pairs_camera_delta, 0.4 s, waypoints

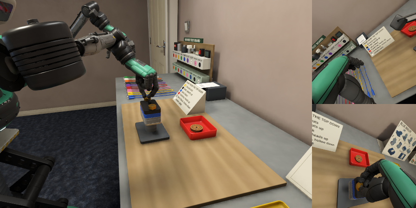R -32 -36 644, 4 92 38, 96 8 -27, 4, tips 11 37 124, 23 56 124, 6 55 123, -10 41 59, -22 41 53. L -168 -231 821, 3 92 39, -98 11 -19, 96, tips 15 12 123, 21 -106 124, 4 -106 125, -12 -107 122, -28 -104 102. Camera 1165, -3 -92 -39

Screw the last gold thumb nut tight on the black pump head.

R: position x=+1 y=-3 z=-3 rotation rx=+1.5 ry=+30.8 rz=+12.9 grip=-4 thumb thumb_x=+5 thumb_y=+10 thumb_z=-3 index index_x=-1 index_y=-3 index_z=-1 middle middle_x=+0 middle_y=-3 middle_z=+0 ring ring_x=+0 ring_y=+1 ring_z=-3 little little_x=+1 little_y=+0 little_z=-2 | L: position x=+1 y=+0 z=+0
